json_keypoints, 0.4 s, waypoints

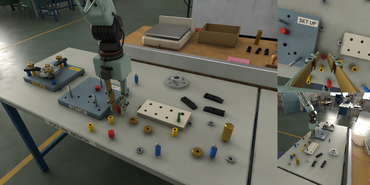R 792 222 45, -1 0 -100, 8 -100 0, 40. Base. Camera 287 -204 579, 69 43 -58, 50 -86 -5
{"arm": {"points": [792.3, 221.6, 164.9, 789.1, 251.5, 44.9, 794.1, 192.0, 44.8]}, "base": [0.0, 0.0, 0.000]}

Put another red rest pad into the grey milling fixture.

{"arm": {"points": [791.7, 221.0, 165.5, 790.3, 238.1, 45.6, 793.1, 205.4, 45.4]}, "base": [0.1, 0.2, 0.000]}
